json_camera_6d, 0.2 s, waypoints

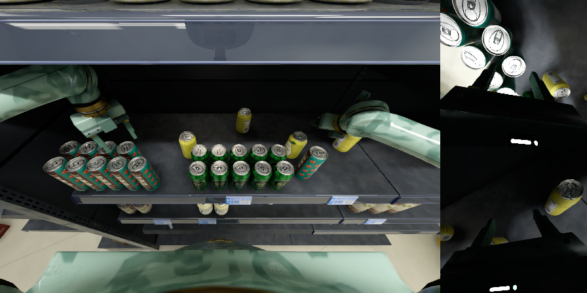R 400 -78 560, 21 -6 98, 95 23 -19, 79. L -318 -17 469, 0 64 77, 71 -54 45, 71. Base. Head 0 50. Camera 525, 0 -64 -77
{"right": {"position": [0.400, -0.078, 0.560], "rotation": [0.212, -0.971, -0.108, 0.954, 0.230, -0.192], "gripper": 0.079}, "left": {"position": [-0.318, -0.017, 0.469], "rotation": [-0.707, -0.541, 0.454, 0.707, -0.545, 0.451], "gripper": 0.071}, "base": [0.000, 0.000, 0.000], "head": [0.001, 0.873]}

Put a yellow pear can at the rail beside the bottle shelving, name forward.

{"right": {"position": [0.347, -0.071, 0.561], "rotation": [0.201, -0.965, 0.168, 0.973, 0.176, -0.151], "gripper": 0.079}, "left": {"position": [-0.318, -0.017, 0.469], "rotation": [-0.707, -0.541, 0.455, 0.707, -0.545, 0.451], "gripper": 0.071}, "base": [0.000, 0.000, 0.000], "head": [-0.002, 0.872]}
